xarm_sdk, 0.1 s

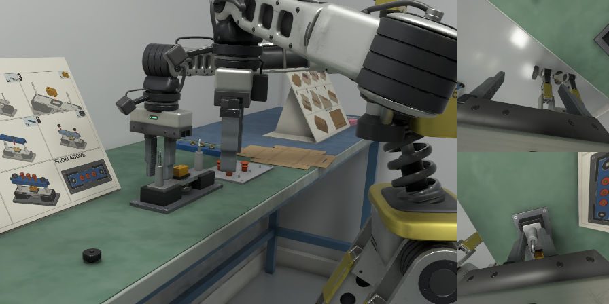R 451 59 68, 0 0 -100, 92 -39 0, 28. L 301 292 166, 0 0 -100, 0 -100 0, 110. Base. Camera 255 1020 331, 7 -97 -22, -100 -8 5
right.set_servo_cartesian([450.9, 59.4, 68.0, 179.9, -0.1, 66.8])
right.set_gripper_position(215)
left.set_servo_cartesian([300.8, 292.3, 166.2, 180.0, 0.1, 0.0])
left.set_gripper_position(850)
base.move(0.0, 0.0, 0.0)

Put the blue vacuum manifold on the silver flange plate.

right.set_servo_cartesian([450.6, 58.4, 71.0, 179.9, 0.0, 66.8])
right.set_gripper_position(416)
left.set_servo_cartesian([300.8, 292.3, 166.4, 180.0, 0.1, 0.0])
base.move(-0.1, 0.0, 0.0)
